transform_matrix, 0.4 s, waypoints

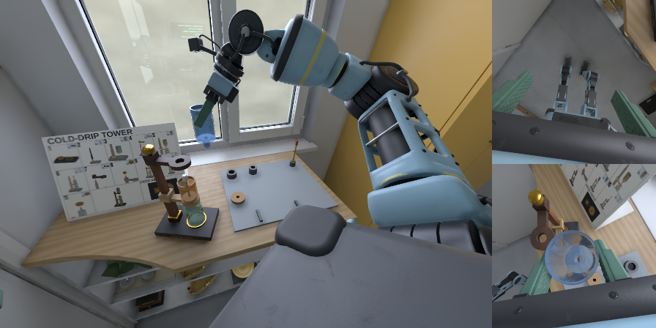R 534 -302 361, 40 41 -82, 71 -71 0, 55. L 350 105 352, 0 0 -100, 0 -100 0, 110. Base. Head -48 36. Camera 164 -65 516, 54 -60 -59, -74 -67 0
right matrix: 0.578 0.709 0.405 0.534 0.581 -0.706 0.406 -0.302 0.573 0.001 -0.820 0.361; gripper: 0.055
left matrix: 1.000 -0.001 0.001 0.350 -0.001 -1.000 0.000 0.105 0.001 0.000 -1.000 0.352; gripper: 0.110
base: 0.000 0.000 0.000
head: -0.840 0.628

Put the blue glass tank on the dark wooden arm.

right matrix: 0.526 0.763 0.375 0.526 0.624 -0.647 0.439 -0.218 0.578 0.003 -0.816 0.376; gripper: 0.050
left matrix: 1.000 -0.001 0.001 0.350 -0.001 -1.000 -0.001 0.105 0.001 0.001 -1.000 0.351
